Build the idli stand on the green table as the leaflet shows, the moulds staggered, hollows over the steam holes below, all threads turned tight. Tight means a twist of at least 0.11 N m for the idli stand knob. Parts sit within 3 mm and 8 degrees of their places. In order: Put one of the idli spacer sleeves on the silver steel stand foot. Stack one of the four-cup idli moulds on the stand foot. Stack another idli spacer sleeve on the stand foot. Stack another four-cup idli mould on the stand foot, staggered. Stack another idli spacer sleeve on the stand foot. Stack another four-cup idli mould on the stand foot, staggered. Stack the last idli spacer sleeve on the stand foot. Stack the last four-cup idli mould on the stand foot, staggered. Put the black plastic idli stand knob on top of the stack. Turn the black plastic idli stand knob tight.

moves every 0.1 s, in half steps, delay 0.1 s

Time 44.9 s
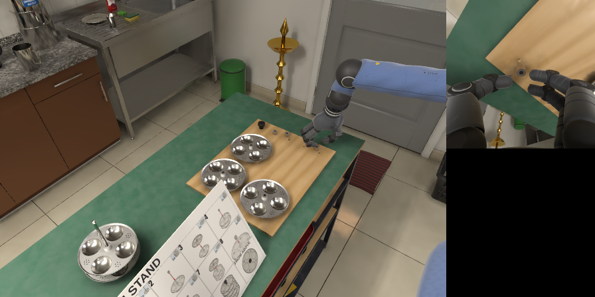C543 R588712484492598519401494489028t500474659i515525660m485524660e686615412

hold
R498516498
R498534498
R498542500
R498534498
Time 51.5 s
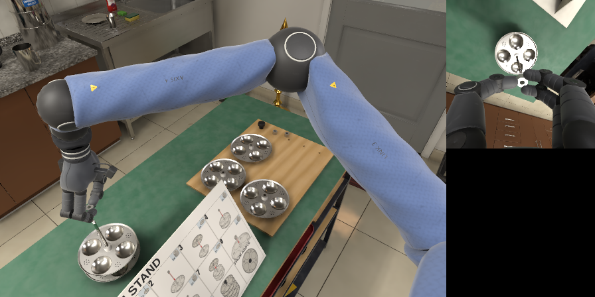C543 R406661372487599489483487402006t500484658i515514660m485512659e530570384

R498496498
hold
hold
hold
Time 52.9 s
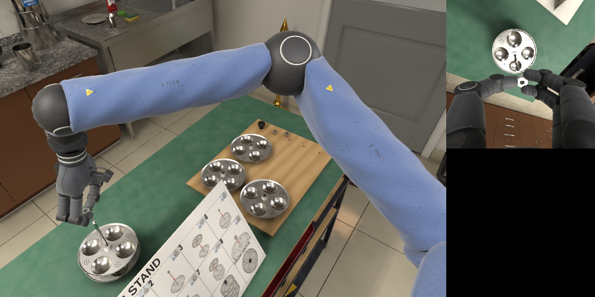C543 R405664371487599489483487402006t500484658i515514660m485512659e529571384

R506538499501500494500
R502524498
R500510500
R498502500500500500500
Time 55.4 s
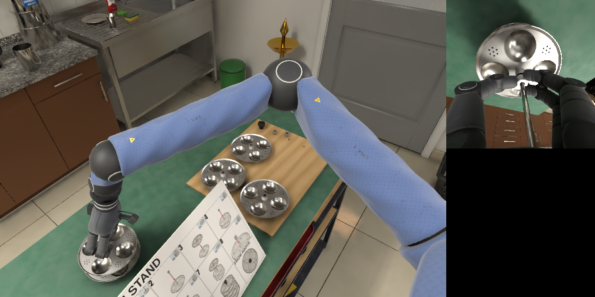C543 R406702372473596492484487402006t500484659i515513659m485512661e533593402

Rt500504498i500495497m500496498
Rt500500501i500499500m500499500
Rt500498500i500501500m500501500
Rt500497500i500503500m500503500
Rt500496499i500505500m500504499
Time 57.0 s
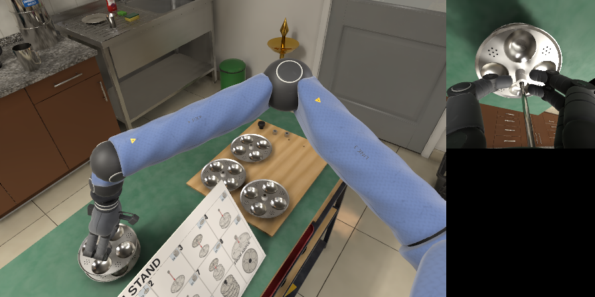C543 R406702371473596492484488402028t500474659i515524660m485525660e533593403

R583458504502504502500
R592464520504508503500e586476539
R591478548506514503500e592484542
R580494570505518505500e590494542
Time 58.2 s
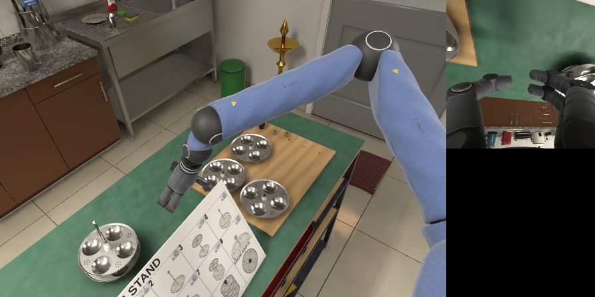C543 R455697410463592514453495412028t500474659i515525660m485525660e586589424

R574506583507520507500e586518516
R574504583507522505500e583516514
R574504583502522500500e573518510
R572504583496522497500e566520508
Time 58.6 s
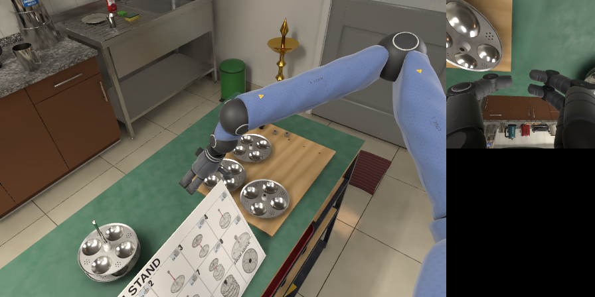C543 R471698429461589524441496420028t500474659i515525660m485525660e605592427

R571506585493522495500e558516505
R573504585493522495500e552516504
R573504585493522495500e550518503
R574504583493522493500e544516502
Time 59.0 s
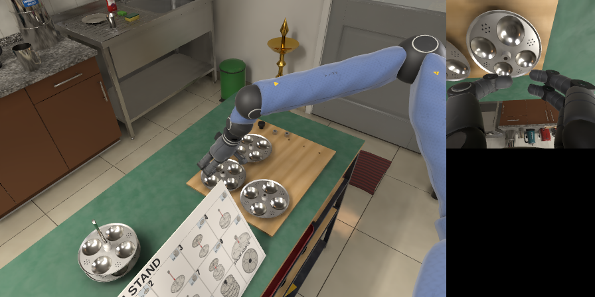C543 R487700447468591525429494430028t500474659i515525660m485525660e618595429

R572504583493522493500e538514501
R573504585493522495500e536514501
R571504585493522495500e532516502
R573506585493522495500e526514501
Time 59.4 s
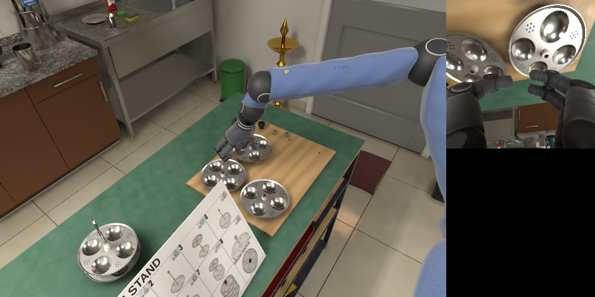C543 R503702466475594523418493443028t500474659i515525660m485525660e628597429

R572512583493522493500
R568516580495520495500
R555524563497512495500
R540528544
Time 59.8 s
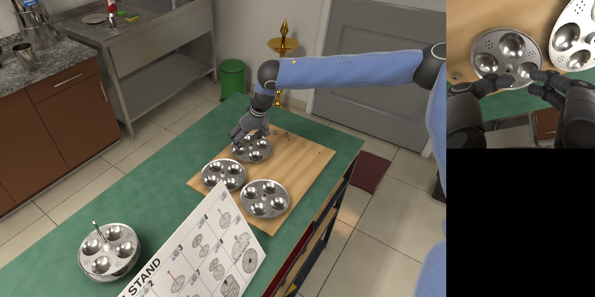C543 R518705483482596521411493456028t500474659i515525660m485525660e633601429

R522520523e507514503
Re504504501
R500496498
hold
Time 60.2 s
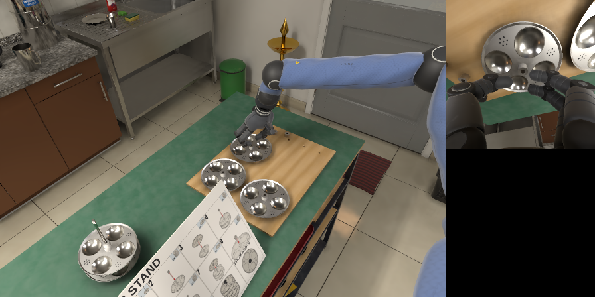C543 R522709488482596521410493456028t500474659i515525660m485525660e635603429

hold
hold
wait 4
R496494497
hold
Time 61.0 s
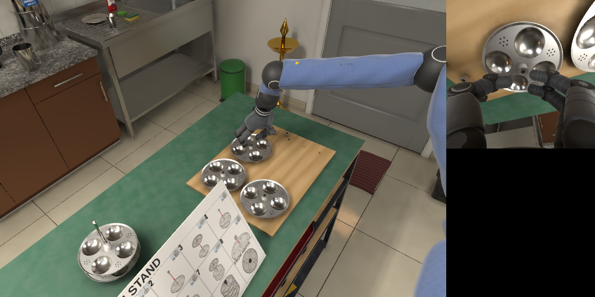C543 R522709488483596522410494456028t500474659i515525660m485525660e635603429

hold
hold
R498512491500498500500
R496526489500496500500
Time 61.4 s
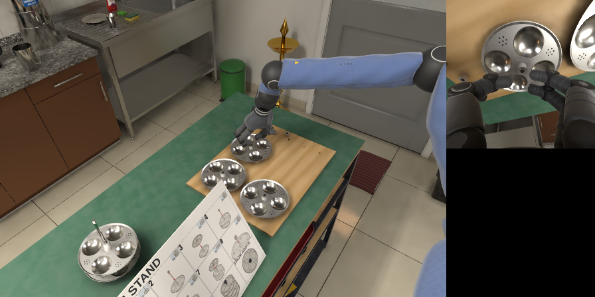C543 R521709488483596522410494456028t500474659i515525660m485525660e635603429

R496534491
R497530495
R499518496
hold
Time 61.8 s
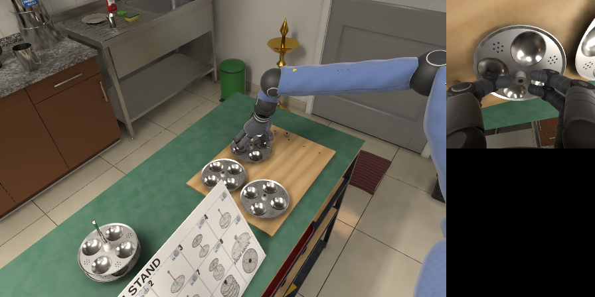C543 R521717487483596521411494454028t500474659i515525660m485525660e634606431

hold
R500496498t500504500i500496500m500496500
Rt500505500i500495500m500495500
Rt500505500i500495500m500495500
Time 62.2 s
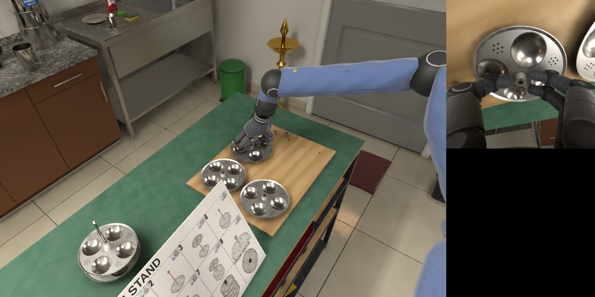C543 R521717487482596521411494454025t500476658i515523660m485523660e634607431

Rt500503500i500495500m500495500
Rt500503500i500495500m500495500
Rt500499500i500495500m500495500
Rt500498500i500495500m500495500
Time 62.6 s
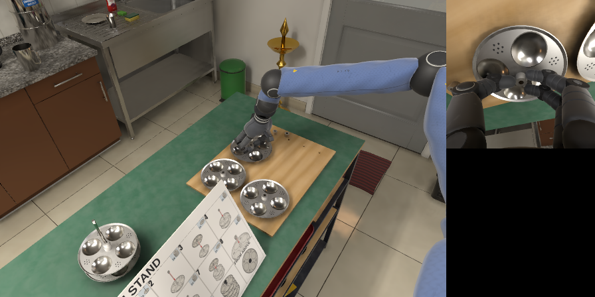C543 R521717487482596521411494455015t500480659i515517660m485517660e634607431

R498496498t500497500i500495500m500495500
Ri500501500m500495500
Ri500502500m500494500
Rt500504499i500498499m500498499
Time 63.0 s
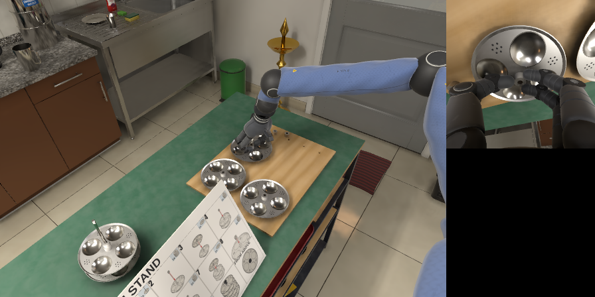C543 R521717487482596521411494454014t500477659i515514660m485512661e634607431

Rt500509496i500493497m500495496
hold
Rt500508496i500493497
Rt500509496i500491496m500496498
Rt500510495i500490495m500495497
Rt500511494i500489494m500494497
Rt500513493i500488493m500492496
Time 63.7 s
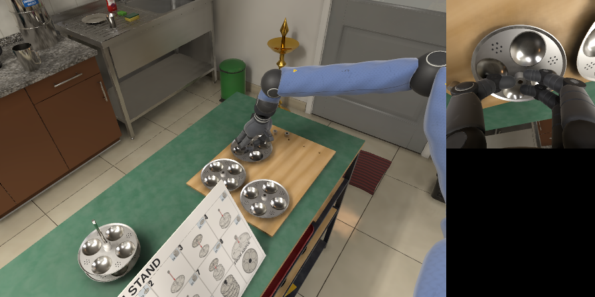C543 R521717487482596521411493455009t500480658i515514660m485510659e635607431

Rt500514492i500486493
hold
Rt500515492i500485492m500490496
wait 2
R500478498
R499454496e495480495
R488424486e494464491
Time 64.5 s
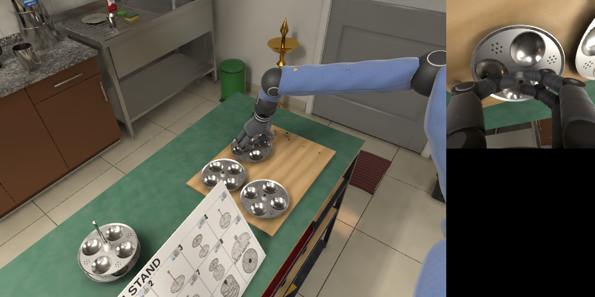C543 R521714487482596521411493455009t500481659i515514661m485510660e635607430

R475408473500498500500e486458489
R456416453500494500500t500515491i500484490e473460491
R437436435500492500500
R423454424498492500500
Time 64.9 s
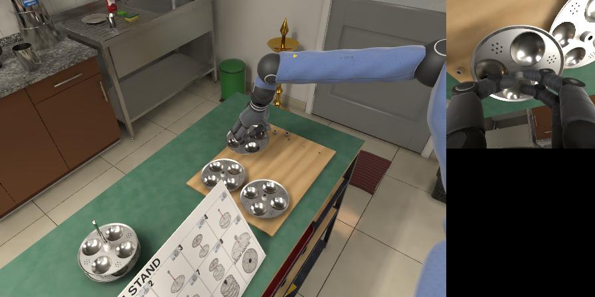C543 R514698480481596521412493452009t500481659i515514661m485510660e633598428

R422462420498490500500e445480500
R420464418498490500500e443476497
R424464418500490500500e442476495
R422462420500490502500e442480495
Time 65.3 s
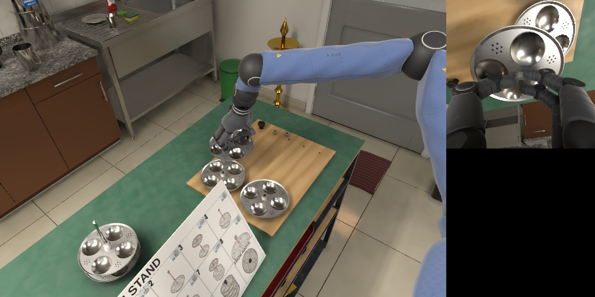C543 R498691464480596519416493447009t500481659i515514661m485510660e622592427

R422462420498490502500e440480493
R422464418498492502500e436480492
R422466418498492502500e435480490
R422464420498490500500i500483489m500491495e433482489
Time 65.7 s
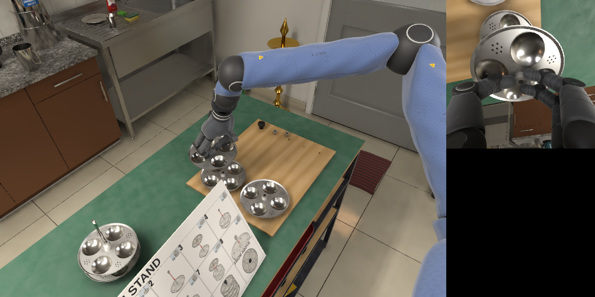C543 R481684447478596517419492441009t500481659i515514661m485510660e609586425

R422464420498490500500e431482487
R422464418498490502500e432480483
R422464418500490502500e432482481
R422462418500490502500e429482478
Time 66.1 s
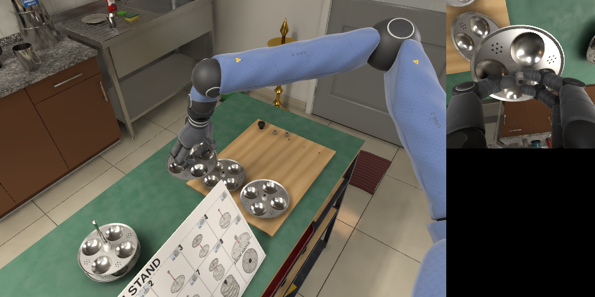C543 R465677431477596514424491436009t500481659i515514661m485510660e594581421

R422464418498492502500e427482476
R422464420498492502500
R422464420500490500500
R422464418500490502500i500483488m500492496
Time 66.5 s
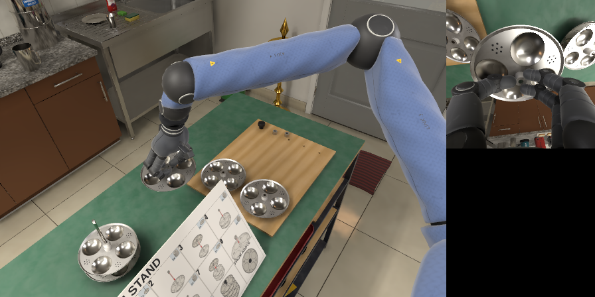C543 R448670414476596512428490431009t500481659i515514661m485510660e579576416

R422466418500490502500e425484465
R422470418498492502500e424484461
R420474418500492502500e420488458
R418484415e416498458
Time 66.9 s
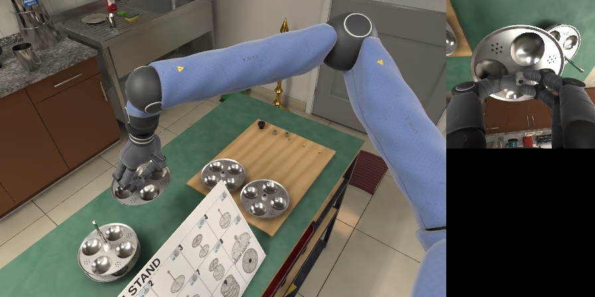C543 R432664397474596510433489427009t500481659i515514661m485510660e563572408

R418490415e413502453
R418494415e412504449
R422498418e416506449
R436506431e428512460
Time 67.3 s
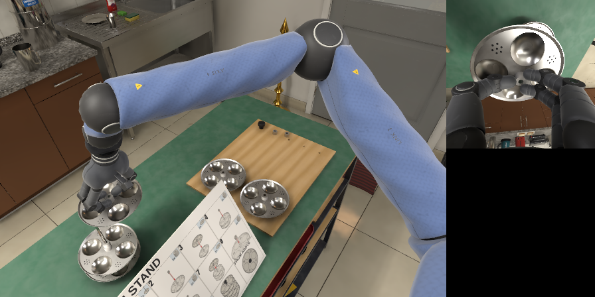C543 R414663380474596509434489426009t500481659i515514661m485510660e545571397

R453516448e446516473
R477512473e472514488
R494502491e490508498
hold
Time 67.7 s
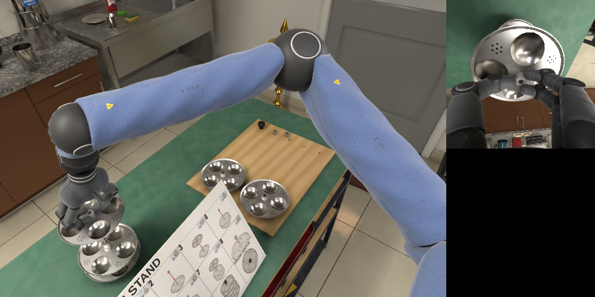C543 R406666372474596510434490426009t500481659i515514661m485510660e534572390

hold
Ri500482487m500492497
hold
R501498496
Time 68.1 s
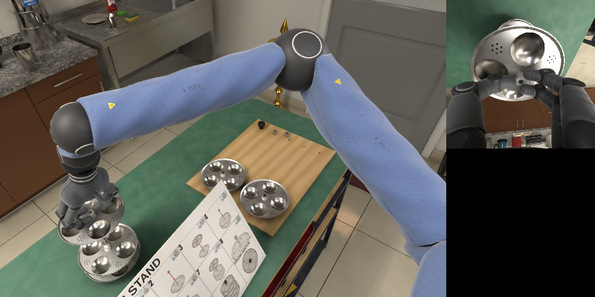C543 R406665372473596510434489426009t500481659i515514661m485510660e534572390

hold
hold
hold
R501506494499500504500
R502512490499502508500
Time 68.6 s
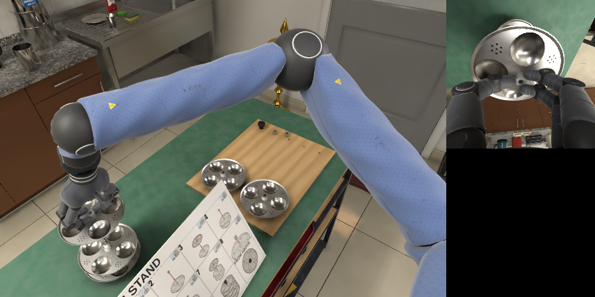C543 R406666372473596509434489426009t500481659i515514661m485509661e534572391

R501512494
R500506498
R496502499
R496502499
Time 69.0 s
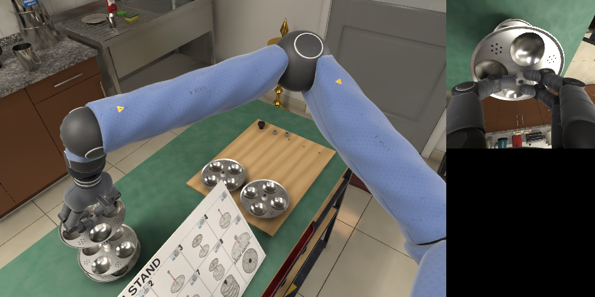C543 R406668371470595509434486426009t500481659i515514661m485509661e536575394

R496504501
R498506502
R500506498
R503506494
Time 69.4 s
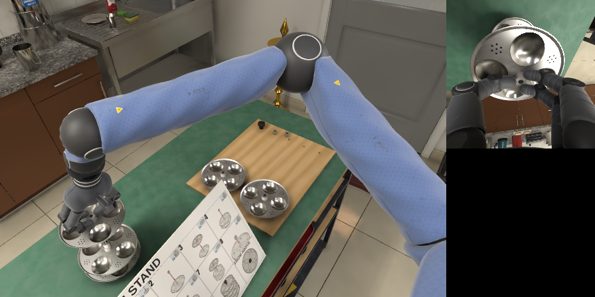C543 R405669372470595509434486426009t500481659i515514661m485509661e535576394

Ri500481486m500493497
hold
hold
R500520498
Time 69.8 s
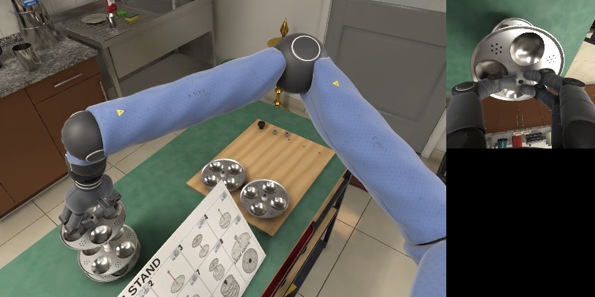C543 R406671371470595509434486426009t500481659i515514661m485509661e535576394

R500544498
R500562498e491536517
R500564498e491536515
R501564496e489538514
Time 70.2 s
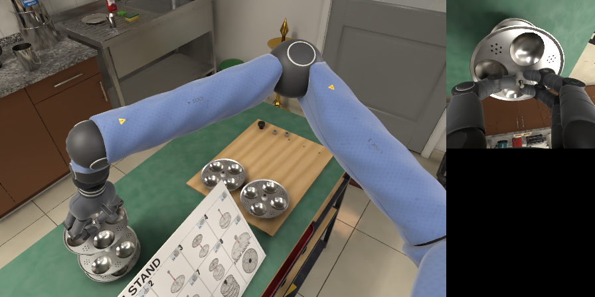C543 R406679371470595509434486427009t500481659i515514661m485509661e534581396

R503564496e489542516
R501556496e489538514
R500548498e492532511
R500528498e495520507
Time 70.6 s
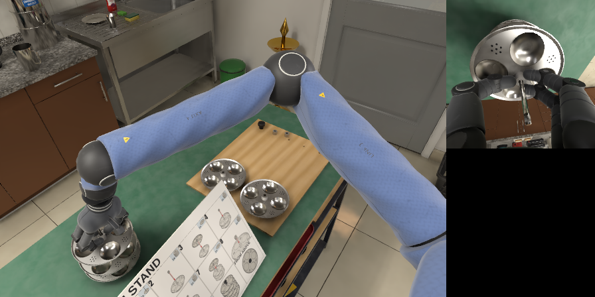C543 R406692371470595509434486426009t500481659i515514661m485509661e532588399

Re499510504
hold
R501500496500500500500
Rt500511494i500485490m500495498
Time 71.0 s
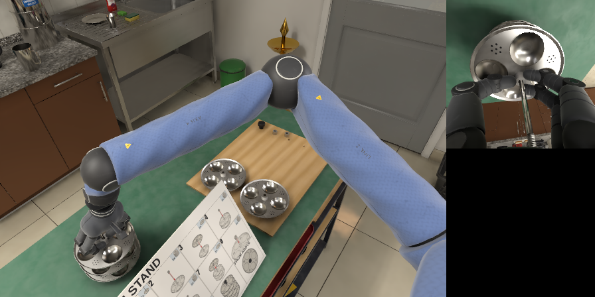C543 R406696371470595509434486426009t500481659i515513661m485509661e531590399

Rt500504498i500495497m500498500
Rt500499500i500501500m500501500
Rt500498500i500502500m500502500
Rt500496500i500504500m500504500
Rt500495500i500505500m500505500
Rt500492500i500510500m500516500
Rt500497500m500517500
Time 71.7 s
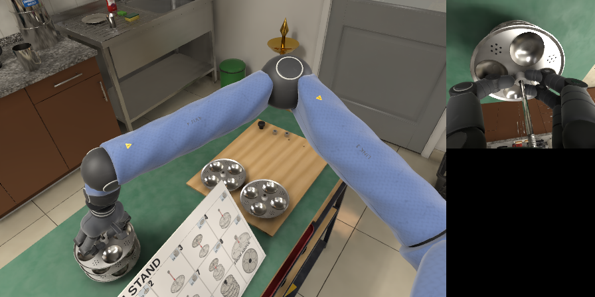C543 R406696371470595509434486426016t500477659i515517661m485513660e531590400

Rm500511500
Rm500502500
R500498498
hold
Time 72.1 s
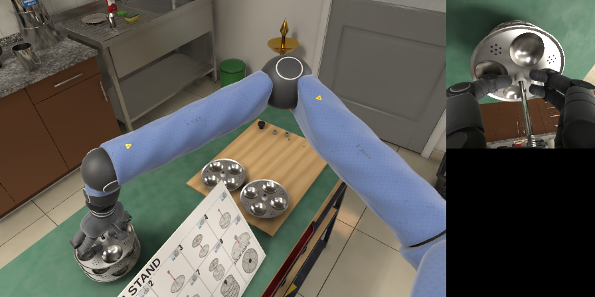C543 R406696371470595509434486426030t500473659i515525661m485527660e531590400

hold
Rm500499500
hold
R503496494
R521484477
R542470461
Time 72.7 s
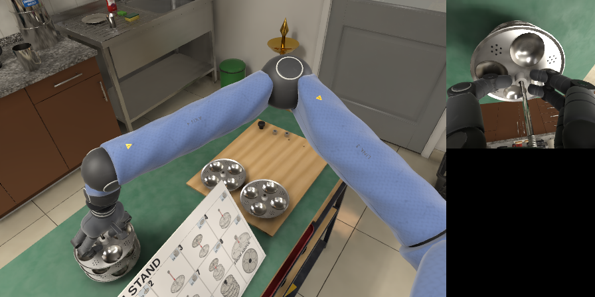C543 R406696371470595509434486426029t500474659i515525661m485525660e531590400

R560460461e539470511
R568458476e550468516
R565462521e562478528
R559470564e572490538
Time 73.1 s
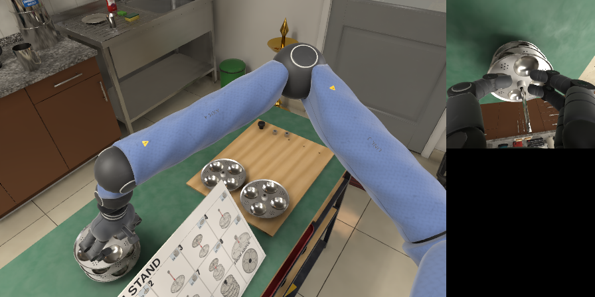C543 R417689365469595509434486426029t500474659i515525661m485524660e539584402

R558482590500502498500e577498543
R564492592502504498500e576504541
R569500586502506498500e576506539
R574506583505508497500e574506537
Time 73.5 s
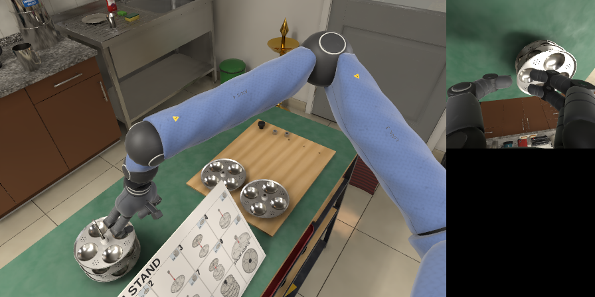C543 R430686381470595510433486427029t500474659i515525661m485524660e555582410

R576510582505510497500e571506532
R576510582505510497500
R576510582504510499500
R576510582506510499500e572512526
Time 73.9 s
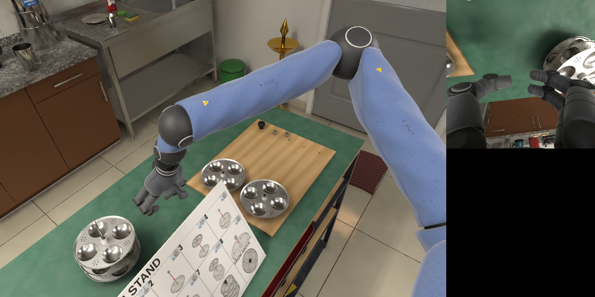C543 R446688399472595514428489431029t500474659i515525661m485524660e572583417

R576510580507510497500e571508522
R574510579505510497500e570510519
R574512579505510497500e572516520
R576512582505510497500e572518518
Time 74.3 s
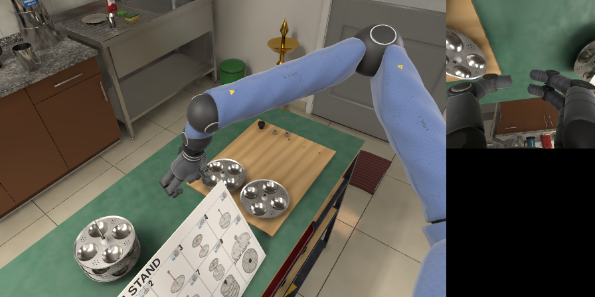C543 R463690417474594519423492436029t500474659i515525661m485524660e588585422

R576512580505510497500e570518515
R576512580504510499500e571518513
R576512580507510497500e569518511
R576510582505510497500e567520511
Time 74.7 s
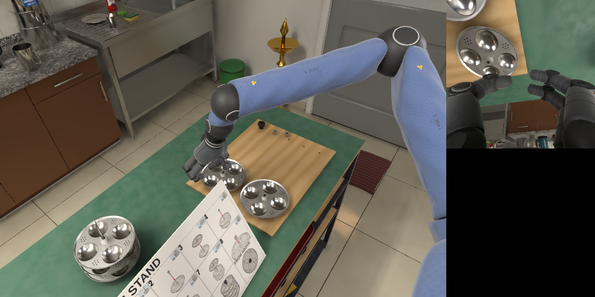C543 R479694435476594523419494441029t500474659i515525661m485524660e604588426

R574510581500510498500e566522508
R574510581496510497500e566526508
R576512582496510497500e562528508
R576512582496510497500e558526505
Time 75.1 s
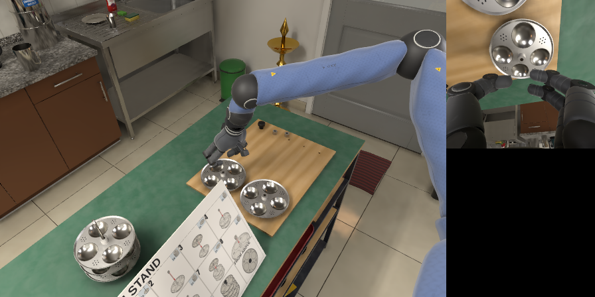C543 R495697453479595525415495447029t500474659i515525661m485524660e618592427

R576512582494510497500e554526504
R576512582494510497500e548526503
R576512582494512499500e544524502
R574512581494510499500e538524501
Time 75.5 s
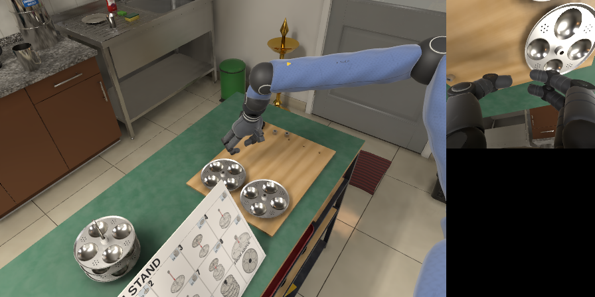C543 R511700471482596522412495454029t500474659i515525661m485524660e630596428

R576512582496510497500e532522502
R576512582496510497500e526522503
R574512581496510497500e520522504
R574514581494510497500e511522504
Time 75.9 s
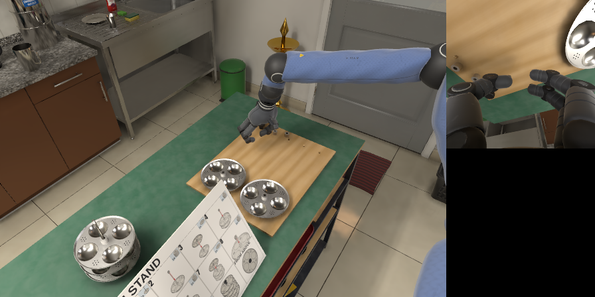C543 R527703489485597519408494460029t500474659i515525661m485524660e638600428

R574518581496510497500e507522505
R571522577496510497500e503524507
R558530560e503526507
R539530540
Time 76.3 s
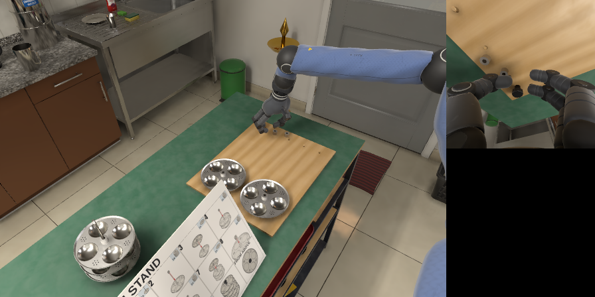C543 R543708506488598516406493467029t500474659i515525661m485524660e641604429

R521520520
R507506507
hold
R501496496
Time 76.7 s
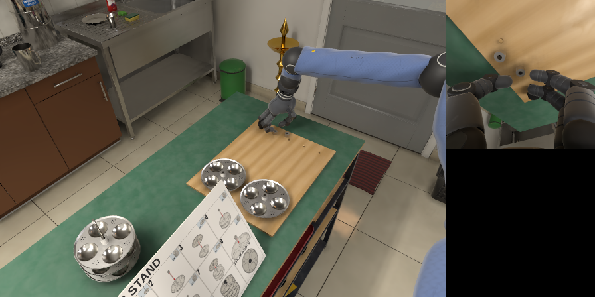C543 R549713512488598516406494468029t500474659i515525661m485524660e641607429

R501496496
hold
hold
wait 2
R498494498
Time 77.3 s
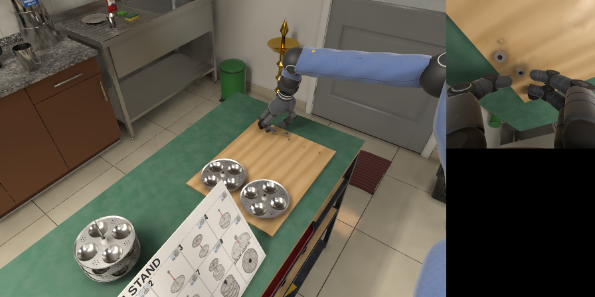C543 R549713512488598516406494468029t500474659i515525661m485524660e642607429

hold
hold
hold
R500514498
R500532498
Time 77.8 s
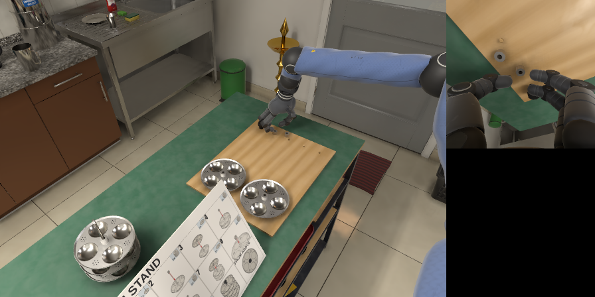C543 R549713512488598516406494468029t500474659i515525661m485524660e641607429

R500542498
R500534498
R499518496
Ri500499500
